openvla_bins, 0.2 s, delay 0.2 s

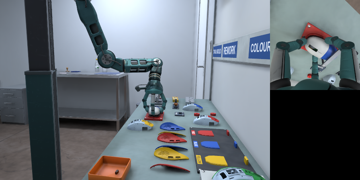R 98 107 1160, 0 99 16, 18 -15 97, 59, tips 0 -34 152, 34 19 152, -35 20 152. Base. Camera 325, 0 -99 -15

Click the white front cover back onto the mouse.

129 128 129 128 128 128 75 128 128 128 128 128 128 128 129 127 128 128 128
